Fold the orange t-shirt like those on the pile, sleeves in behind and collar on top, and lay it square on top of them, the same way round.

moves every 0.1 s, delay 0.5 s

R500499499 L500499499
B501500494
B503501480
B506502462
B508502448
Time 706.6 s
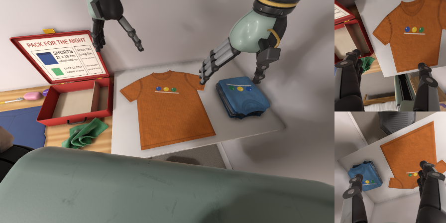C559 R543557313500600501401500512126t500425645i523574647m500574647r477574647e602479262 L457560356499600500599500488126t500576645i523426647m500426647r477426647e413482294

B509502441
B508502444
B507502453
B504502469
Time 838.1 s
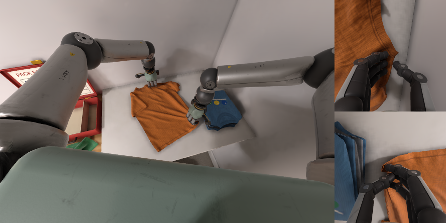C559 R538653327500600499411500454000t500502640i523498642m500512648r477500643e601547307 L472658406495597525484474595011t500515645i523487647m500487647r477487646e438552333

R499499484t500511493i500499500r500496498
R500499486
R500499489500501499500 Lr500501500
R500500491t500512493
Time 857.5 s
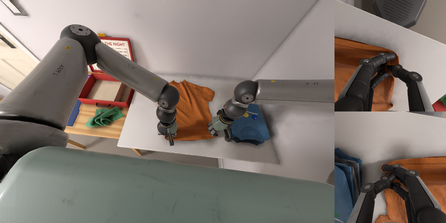C559 R564653311500600500400500491000t500503640i523495642m500512649r477495642e625548287 L498653306500600500401500487000t500501640i523501642m500486648r477499643e438548333

Rr500499500 L488499497t500488493i500502500m500519493e492497499
Rm500478491 L491499498500501500500r500503499e493499499
L495500499e494501499
Rt500511493 L497501499t500488493m500520492e499502499
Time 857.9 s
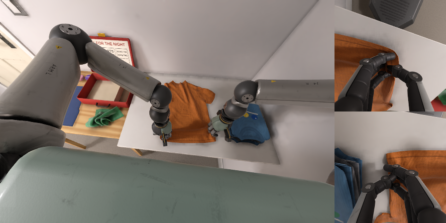C559 R565653311500600500400500491000t500505640i523494641m500513649r477494642e625548287 L490653306500600500400500490000t500500640i523502642m500485648r477500642e432547332

Ri500499500 L499499499i500501500e500498500
Rt500493503i500509504m500489496r500509504 Le500499500
Rt500490504i500510505m500491497r500510505
Rt500489504 Lm500521492
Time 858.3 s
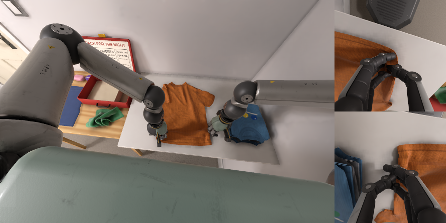C559 R565653311500600500400500491000t500505640i523494641m500513649r477494642e625548287 L487653305500600500400500492000t500500640i523503642m500485648r477501642e428547332

Rt500493502
Rt500496501i500501501r500501500
Rt500499500
hold
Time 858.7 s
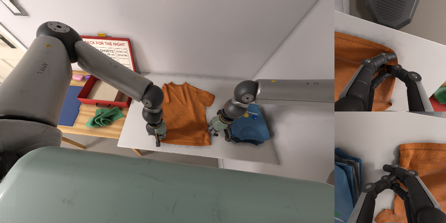C559 R565653311500600500400500491000t500503641i523497643m500513649r477497643e625548287 L486653305500600500400500492000t500500641i523504642m500485648r477501642e428546332

R500494500500500501500t500498500i500501500m500497498r500502500
R500489501500500502500t500495501i500503500m500499498r500503500
R500483503500500503500t500490502i500507501m500504499r500508501
R499480506500499504500t500494502i500504501m500501500r500504501
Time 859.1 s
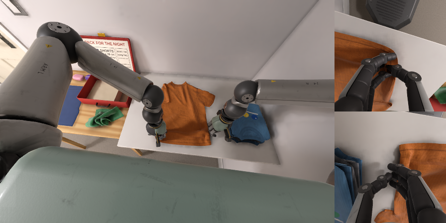C559 R565653311500600500400500491000t500496643i523503646m500509649r477503646e625548287 L487653305500600500400500492000t500500641i523504642m500485649r477501642e428546332

R497480510500499505500t500493501i500506500m500504500r500506501
R495482515499500506500t500497501i500503500m500502500r500503500
R490485520499499506500t500494500i500506500m500505499r500506500
R485487524500499507500t500498500i500503500m500501499r500502500
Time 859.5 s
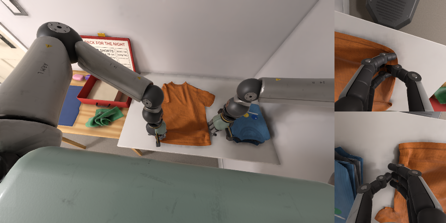C559 R565647312496600499400496491002t500491644i523507647m500510647r477507646e627546284 L487653305500600500400500492000t500500641i523504642m500485649r477501642e428546332

R480488527499499507500t500495500i500505500m500504500r500505500
R477489530499499507500t500498501i500502500m500501500r500502500e485494518
R475491530499500507500t500495501i500505500m500505500r500505500e483497519 Lr500502499
R473493530500500507500t500498500i500502500m500502500r500502500e482501519
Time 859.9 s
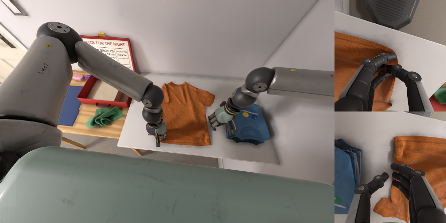C559 R561640320488599499401487490010t500485644i523512647m500514647r477512647e628543282 L487653305500600500400500492000t500500641i523504642m500485649r477501642e428546332

R473495528500499507500t500496500i500505500m500505500r500505500
R475496526500499506500t500499500i500501500m500501500r500501500
R475499525500500506500t500496500i500504500m500504500r500504500
R475501523500500506500t500499500i500501500m500501500r500501500
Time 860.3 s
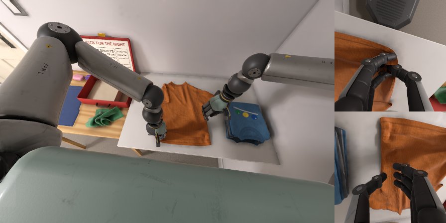C559 R553636331478597497403478489015t500482645i523515647m500516647r477515647e623541289 L487653305500600500400500492000t500500641i523504642m500485649r477502642e428546332

R475502522499499506500t500495500i500505500m500504500r500505500
R475503522500499506500t500499500i500501500m500501500r500501500
R475505521500500505500t500496500i500504500m500504500r500504500
R474506521500500505500t500499500i500501500m500501500r500501500
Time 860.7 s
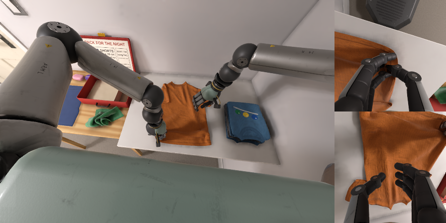C559 R541635343469595496406468488021t500480645i523519647m500519647r477518647e615543296 L487653305500600500400500492000t500500641i523504642m500485649r477502642e428546332

R474507520500500506500t500496500i500504500m500504500r500504500
R474508519500500506500t500499500i500501500m500501500r500501500
R476509517500500505500t500496500i500504500m500504500r500504500
R480508513500500504500t500496500r500504500e478507511
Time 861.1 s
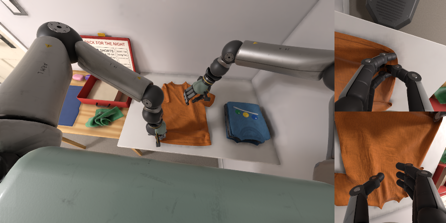C559 R530636354461592494409460487027t500477645i523522647m500522647r477521647e606547303 L487653305500600500400500492000t500500641i523504642m500485649r477502642e428546332

R486505508i500503500
R491504505500500501500
R495502502500500501500
R499500500
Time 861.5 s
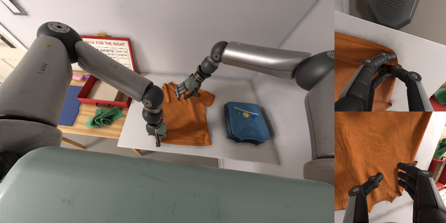C559 R519640362453588493413453487032t500474645i523524647m500525647r477524647e596552309 L487653305500600500400500492000t500500641i523504642m500485649r477502642e428546332

hold
hold
R499500499
R498501500
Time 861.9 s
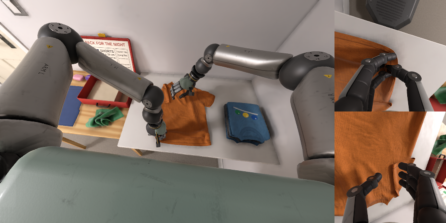C559 R514643365451587492414450487038t500471645i523527647m500527647r477528647e591554311 L487653305500600500400500492000t500500641i523504642m500485649r477502642e429546332

R497503501500500501500
R496504502
R494505502
R493506503
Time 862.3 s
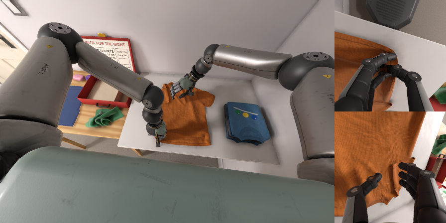C559 R514643365451587493414450487039t500471645i523527647m500527647r477528647e591554311 L487653305500600500400500492000t500500641i523504642m500485649r477502642e429546332

R493507503500500501500
R493507502
R493507502500500501500
R493507503
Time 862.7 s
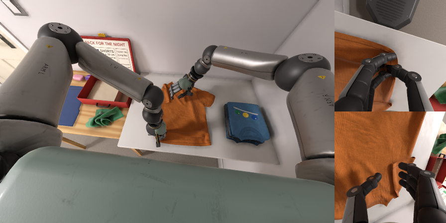C559 R512645367450586493415449488039t500471645i523527647m500527647r477528647e589556312 L487653305500600500400500492000t500500641i523504642m500485649r477502642e428546332

R493507502500500501500
R493507502
R493507501
R493507500
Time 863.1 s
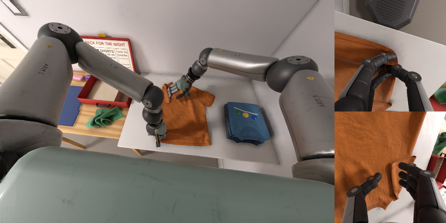C559 R509649368449586492415448488039t500471645i523527647m500527647r477528647e585558313 L487653305500600500400500492000t500500641i523504642m500485649r477502642e429546332

R492506499
R492504498
R491502498
R490500498
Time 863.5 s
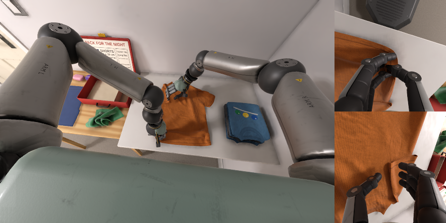C559 R506652370448585492416447488039t500471645i523527647m500527647r477528647e581561314 L487653305500600500400500492000t500500641i523504642m500485649r477502642e429546332

R489500498
R489500498
R490500498 Lt500487493i500501500
R491500498t500499500
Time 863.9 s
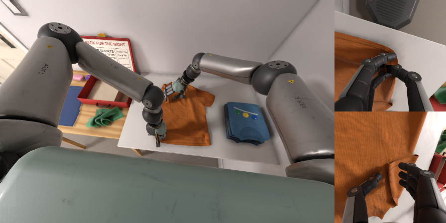C559 R502654370448585492416447488038t500471645i523527647m500527647r477528647e577562314 L487653305500600500400500492000t500500641i523504642m500485649r477502642e429546332

R493500498
R495499498 Lt500487492
Li500501499r500502499
Rt500498501
